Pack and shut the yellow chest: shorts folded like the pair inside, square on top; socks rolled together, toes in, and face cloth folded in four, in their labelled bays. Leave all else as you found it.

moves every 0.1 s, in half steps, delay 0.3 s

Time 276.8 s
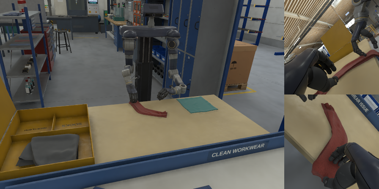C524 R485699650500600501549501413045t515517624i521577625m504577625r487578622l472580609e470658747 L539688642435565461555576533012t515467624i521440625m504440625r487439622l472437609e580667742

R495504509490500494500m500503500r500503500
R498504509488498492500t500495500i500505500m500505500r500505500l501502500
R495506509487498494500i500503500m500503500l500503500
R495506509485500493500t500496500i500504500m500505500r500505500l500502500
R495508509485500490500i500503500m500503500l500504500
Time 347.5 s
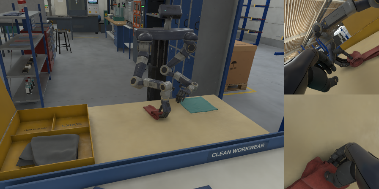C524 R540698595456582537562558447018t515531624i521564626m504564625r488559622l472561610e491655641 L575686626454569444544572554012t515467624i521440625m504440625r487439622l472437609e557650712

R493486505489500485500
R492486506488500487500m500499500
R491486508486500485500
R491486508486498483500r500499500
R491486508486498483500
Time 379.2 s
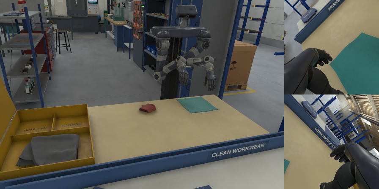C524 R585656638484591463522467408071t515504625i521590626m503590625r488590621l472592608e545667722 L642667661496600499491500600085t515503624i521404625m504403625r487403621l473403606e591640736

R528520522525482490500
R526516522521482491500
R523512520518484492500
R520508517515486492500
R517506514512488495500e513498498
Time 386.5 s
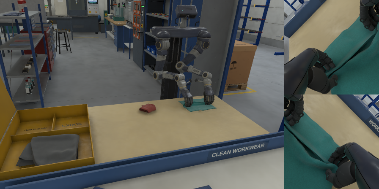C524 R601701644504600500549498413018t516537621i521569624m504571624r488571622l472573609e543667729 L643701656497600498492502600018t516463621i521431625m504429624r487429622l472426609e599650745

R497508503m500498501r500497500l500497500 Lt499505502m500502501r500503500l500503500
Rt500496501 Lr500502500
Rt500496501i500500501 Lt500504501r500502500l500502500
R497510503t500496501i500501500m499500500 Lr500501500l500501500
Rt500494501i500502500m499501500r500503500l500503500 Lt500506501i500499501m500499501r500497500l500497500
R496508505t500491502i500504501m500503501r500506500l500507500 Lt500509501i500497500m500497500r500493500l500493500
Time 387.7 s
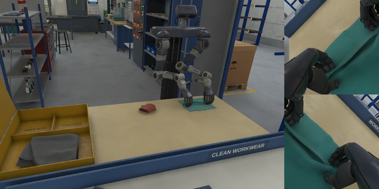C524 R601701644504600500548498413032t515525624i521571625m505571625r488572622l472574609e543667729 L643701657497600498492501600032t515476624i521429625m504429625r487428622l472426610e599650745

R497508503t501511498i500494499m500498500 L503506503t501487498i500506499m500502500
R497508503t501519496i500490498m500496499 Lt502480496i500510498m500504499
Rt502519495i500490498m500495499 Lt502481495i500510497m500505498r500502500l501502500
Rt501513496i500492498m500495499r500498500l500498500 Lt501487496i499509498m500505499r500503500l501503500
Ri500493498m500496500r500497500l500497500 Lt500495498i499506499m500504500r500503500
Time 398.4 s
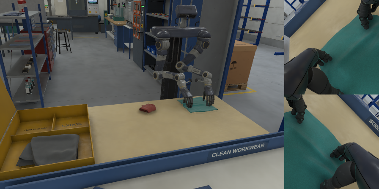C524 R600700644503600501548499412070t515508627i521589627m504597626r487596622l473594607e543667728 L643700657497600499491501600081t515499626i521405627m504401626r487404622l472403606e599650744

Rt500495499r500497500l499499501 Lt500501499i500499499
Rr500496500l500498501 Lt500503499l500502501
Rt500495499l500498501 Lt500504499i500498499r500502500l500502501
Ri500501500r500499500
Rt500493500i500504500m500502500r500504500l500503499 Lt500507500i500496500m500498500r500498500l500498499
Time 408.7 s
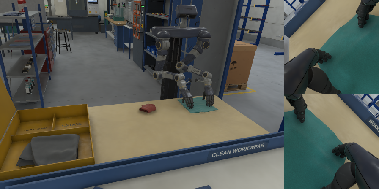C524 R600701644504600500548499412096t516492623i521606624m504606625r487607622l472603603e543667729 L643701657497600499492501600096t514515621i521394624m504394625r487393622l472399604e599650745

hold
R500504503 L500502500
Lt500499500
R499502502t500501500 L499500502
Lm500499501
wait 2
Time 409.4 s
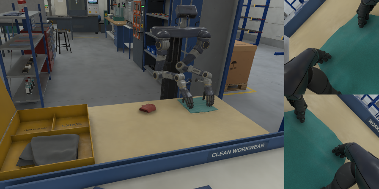C524 R600701644504600500548498412096t516492623i521606624m504606626r487607622l472603603e542667729 L643701657497600499491501600096t515513623i521394624m504395625r487393622l472398604e599650745

hold
R502502501m499498499 Lt500499500
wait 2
Lm499500500
Rm500499501 Lt500499500
Rm500500501 Lt500498500
L502500501t501497500
Rm501500501 Lm500499499
Lt500501501
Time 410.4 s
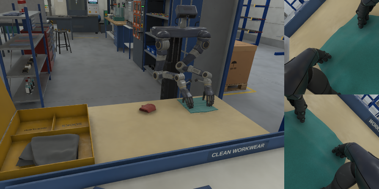C524 R600701644504600501548499412096t516492623i521606624m504606625r487607622l472603603e543667729 L643701657497600498492501600096t515511623i521394624m504394626r487393622l472398604e599650745

R500496500 L501496498t499503501
R500486500 L502486494
R500480497t499498500 L505480491t500501499
R501484498t499496500 L504486495m500501501
Rm500500499
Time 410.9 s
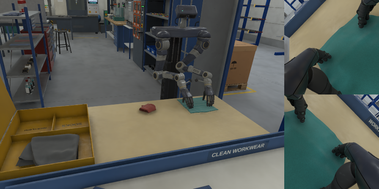C524 R600700644503600501548499412096t516492623i521606624m504606626r487607622l472603603e543667728 L643699656497600499492501600096t515512623i521394624m504393625r487393622l472398603e599650744

Rt500498500
Lt500500501
hold
hold
L499498502
hold
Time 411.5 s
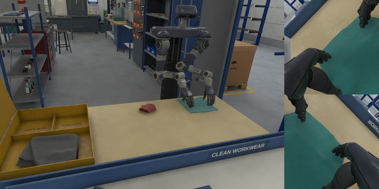C524 R600698643503600501548499412096t515488623i521606624m504606625r487607622l472603603e543667728 L644698655497600499492501600096t515512623i521394624m504394626r487393622l472397603e599649743

hold
L499500502
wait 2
Rt500512501i500487501m500492500r500493500l500494503 Lt500491501i500511501m500507499r501508500l500507503
Rt500517501i500483501m500487500r500488500l500490505 Lt500486501i500516501m500512499r501512500l500510505
Rt500515501i500485501m500487501r500489500l500489505 Lt500486501i500513500m500512500r500511500l500511504
Rt500506500m500489500r500489500l500495502 Li500505500m500512501r500511500l500505502
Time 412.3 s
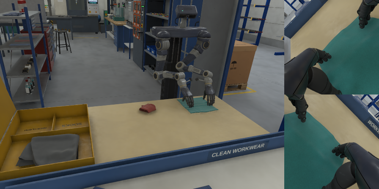C524 R600698643503600501548499412096t515489623i521605624m504605625r487606622l472603603e543667728 L643698655497600499492501600096t515512623i521395624m504394626r487393622l472398603e599649743

Rt500503500m500495500r500496500l500496501 Li500504500m500506500r500504500
Rt500503500m499501500r500495500 Lt500497498m500505500r500504500
Rt500509500i500496500m500501500 Lt500499500i500505500r500503500
Rt500503500i500499500m500499500 Lt500498500i500501500r500501500
Rt500507500i500496500m500495500r500493500l499498499 Lt500491500i500507500m500508500r500508500l500508500
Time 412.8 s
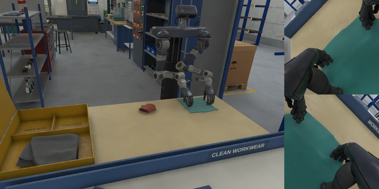C524 R600698643503600501548499412067t515506624i521587626m504589625r487591622l473588610e543667728 L643698655497600499492501600069t515496625i521412625m504412625r488409622l472410609e599649743

Ri500494500m500494500r500494500 Lt500489500i500512500m500512500r500511500l500511500
Rt500509500i500489500m500488500r500488500l500493499 Lt500489500i500511500m500512500r500511500l500510499
Rt500503500i500495500m500488500r500494500l500492499 Lt500496500i500505500m500505500r500505499l500503500
Rt500503500i500494500m500495500r500495499l500496500 Lt500497500i500502500m500503500r500505499l500503500
Rt500499500i500499500m500499500r500496499l500497500 Lt500497500
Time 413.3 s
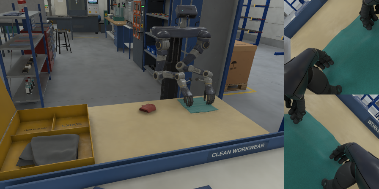C524 R600698643503600501548499412053t515515624i521581626m504584625r487582622l472583609e543667728 L643698655497600499492501600047t515486625i521423625m504423625r488420622l473420609e599649743

Rt500507499i500495499m500499499r500497500 Li500502500
Rt500501500i500499500m500497500 Lt500491498i500506499m500503499
Rt500504500i500497500m500498500 Lt500499500i501500500m501500500
Rt501510498i500494499m500496499 Li500498500m500499500
Rt500499500i500501500m500499500
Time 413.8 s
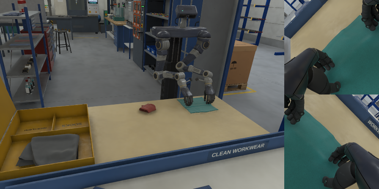C524 R600698643503600501548499412038t515521624i521572625m504575625r487574622l473576609e543667728 L643698655497600499492501600037t515480625i521428625m504427625r488426621l473424609e599649743

Ri500503500
Rt499494501
hold
hold
R500504500 L500504503
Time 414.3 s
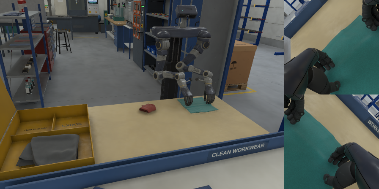C524 R600698643503600501548499412036t515522624i521572625m504573625r487573622l473576609e543667728 L643698655497600499492501600037t515479625i521427625m504427625r488426621l473424609e599649743

R500510500 L500510503
R502510501 L502512501502500501500
R502510501 L502510501
hold
hold
hold
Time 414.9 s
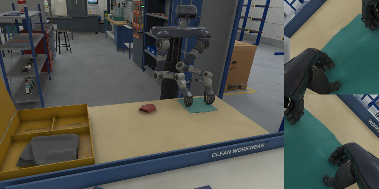C524 R600700643503600501548499412037t515521624i521573625m504573625r487573622l473576609e543667728 L643700655496600500492500600037t515479625i521427625m504427625r488426621l473424609e599650743

hold
L500502503
R500504503
L500502503
R500504503502500501500 L500504503
hold
Lt499500500
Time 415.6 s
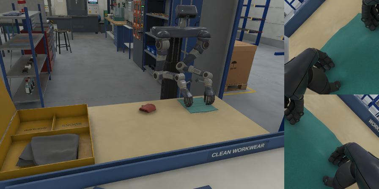C524 R601700643504600501548499412037t515521624i521573625m504573625r487573622l473576609e543667728 L643700655496600499491500600037t515479625i521427625m504427625r488426621l473424609e599650743

Rt500504500r500495500l500495500 Lt500496499r500505500l500505500
R499506502t501510499i500496500m500498500 Lt500490498i500504500m500502500
Rt501516497i500493499m500496499l500496500 L502504501t501484497i500507499m500504500
R500504503t501516496i500491498m500495499r500497500l500497500 Lt501485496i500508498m500504499r500502500l500502500
R500504503t501512497i500492499m500495500r500497500l500496500 Lt501489497i500507498m500505499r500503500l500503500
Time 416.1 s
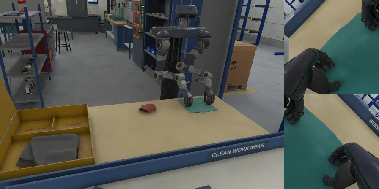C524 R601701643503600501548499412033t515524624i521572625m504572625r487570622l473572609e543667728 L643700655496600499491500600032t515475624i521428625m504427625r488430621l473428609e599650743

Rm500496500r500497500 Lr500503500l500503500
Rt500500501i500498500r500497500l500497500 L500502503t500499500i500502500r500503500l500503500
R499504504t499496502i500500501r500496500l500497500 Lt499503502i500500501m500501501r500503500
R500506503t499495502i500501501m500499501l500496500 L500504503t499505502i500499501m500500501l500502500
Rt499495501r500497500 Lt499506502i500498501l500502500
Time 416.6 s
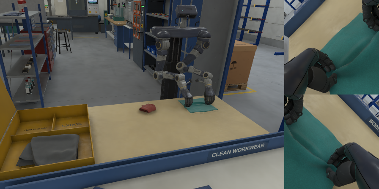C524 R601701643503600501548499412009t516540621i521562624m504565624r487565622l472567609e543667728 L643701655496600499491500600010t516460620i521437623m504433624r488434621l472432609e600650743

Rt500496501l500498500 Lm500500501r500502500l500502500
Rt500496501i500502501r500498500 Lt500505502
Rr500499500 Li500498501r500501500
Rt500495501i500503501m500501501r500503500l500503500 Lt500505501r500498501l500498500
R499506504r500504500l500504500 Lt500501501m500499501r500500501l500501500
Rt499496501r500504500l500504500 Lt500494499i500502500m500501500l500501500
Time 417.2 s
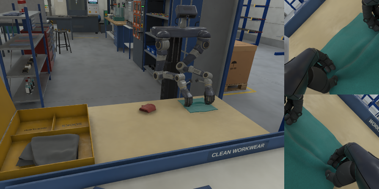C524 R601701643503600501548499412014t516534623i521562625m504564624r487560622l472563609e543667728 L643701655497600499491501600017t516467623i521435624m504434624r488438621l472435609e600650743

Rt499496501 L500504503t501488497i500505499m500502500r500501500
Ri500503501 Lt501488496i500506498m500503499r500501500l500501500
Rt500501500i500501500r500495500l500495500 Lt501490497i500506499m500504500r500502500
R499504504t501508498i500497499m500499500 Li500504499m500503500l500501500
Rt501514496i500493498m500498499 Li500504499l500501500
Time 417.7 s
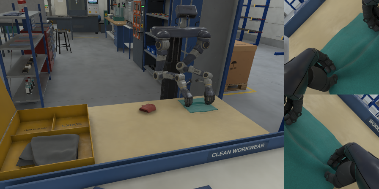C524 R601701643503600501548499412018t515530624i521563625m504564625r487565622l472567609e543667728 L643701655496600499491501600006t517459621i521439624m504435624r488438622l472436609e600650743

Rt501514496i500493498m500497499 Lt499496499m500502500r500502500l500502500
R499504502i500495499l500499500 L500504503t500494498i500505499m500503500
R499504502m500498500r500499500 Ll500502500
Rt500507498i500495499m500498500l500499500
R500506503m500498500r500499500l500498500 Lr500501500
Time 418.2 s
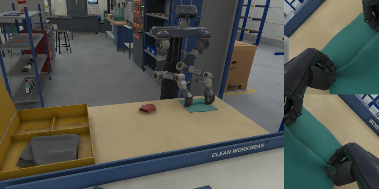C524 R601701643503600501548499412005t516541621i521559624m504562624r487559622l472561609e543667728 L643701655496600499491501600002t517457621i521440624m504439624r488441622l472439609e600650743

Ri500494498m500497500r500499500 Lt499496499l500501500
Rt500508497r500498500l500498500 Lt499497499i500504499
Lt500493498i500506499m500503500r500501500
Lt500492497i500506498m500503499
Li500507498m500503499l500501500
Lt500491497m500503499r500501500
Ri499494498
hold
Lm500504499r500501500l500501500
hold
Li499508497
hold
R497504503 L500504503
hold
R499506502
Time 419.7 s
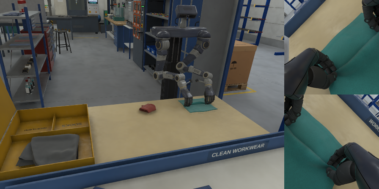C524 R601701643503600501548499412004t516541622i520559624m504560624r487557622l472559609e543667728 L643701655496600499492500600001t517456622i520440625m504441624r488444622l472442609e600650743

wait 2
R497500503 L500500503
R499496502 L502496501
R499492502t500509497i500493498m500498499 L502490501
R499486502 L502486501t500491496
R500484500 L499486502r500501500
R500486500m500498500r500499500l500499500 L499488502498500499500
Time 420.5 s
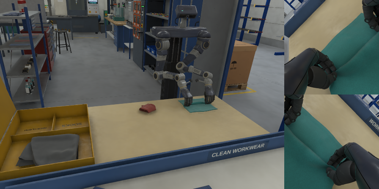C524 R600700643503600502548500412003t516541622i521559624m504560624r487557622l472559609e544667727 L644700655496600500491500600000t517456622i520440625m504442624r488444622l472442609e599650743

hold
Ri500492498
Rm500498499
Rt500510496m500497499r500499500l500499500
hold
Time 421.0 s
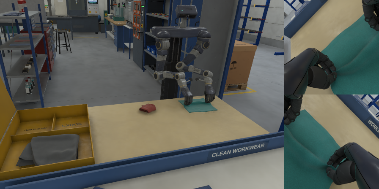C524 R600698643503600501548500412003t516541622i521558625m504559624r487556622l472558609e544667727 L643698655497600499491501600000t517456622i520440625m504442624r488445622l472442609e599649743

Ri499492497 Le515512507
L502498501e538532523
Le557544531
Le565544532
Le567540529
Le570536526
Le573530523
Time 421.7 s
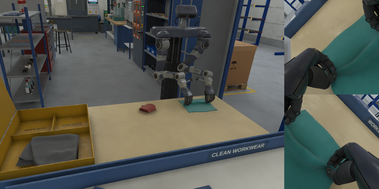C524 R600698643503600501548500412003t516541622i521558625m504559624r487555622l472557609e544667727 L644697655497600499491500600000t517456622i520440625m504442624r488445622l472442609e610658749

Le574524519
Le569520515
Le555512510
hold
hold
